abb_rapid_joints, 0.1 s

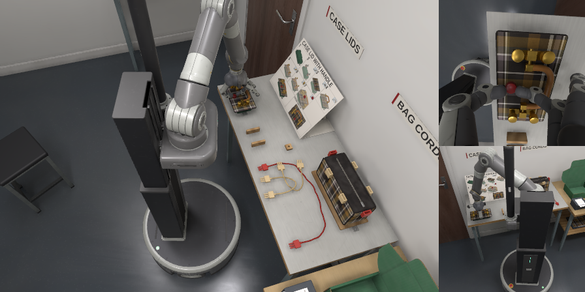R joints -72 51 -4 107 2 25 38, 249 469 870, 0 0 -100, 96 29 0, 16, tips 0 -22 157, 30 117 163, 0 17 160, -30 116 164. Torso joints 900. Base. Camera 189 -691 2164, -1 54 -84, 100 1 -1
MoveAbsJ [-71.5,51.1,-4.2,107.5,2.5,25.3,37.6], vmax, fine, tool0;
g_MoveTo 15.6;
Set_thumb [0.0,-22.2,157.3];
Set_index [30.3,117.2,163.4];
Set_middle [0.0,16.7,160.3];
Set_ring [-30.3,116.5,163.6];
Set_torso [899.8];
Set_base [0.0,0.0,0.0];

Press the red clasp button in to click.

MoveAbsJ [-71.6,50.7,-4.3,107.6,2.4,25.6,37.6], vmax, fine, tool0;
g_MoveTo 13.5;
Set_thumb [0.0,-21.8,156.9];
Set_index [30.3,115.7,164.2];
Set_middle [0.0,14.3,159.3];
Set_ring [-30.3,115.6,164.4];
